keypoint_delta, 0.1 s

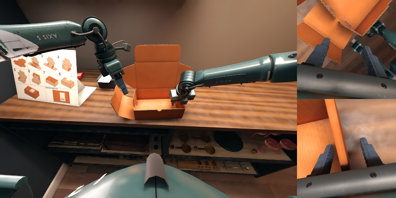R 169 402 415, 8 93 37, 99 -10 5, 52. L -111 253 355, 22 97 0, 50 -12 -86, 64. Base. Head 3 42. Camera 1329, 0 67 74, 100 0 0

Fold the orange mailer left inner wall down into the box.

R500510500502499504502498503 L460502498545483529503502489 B500500500 E500499
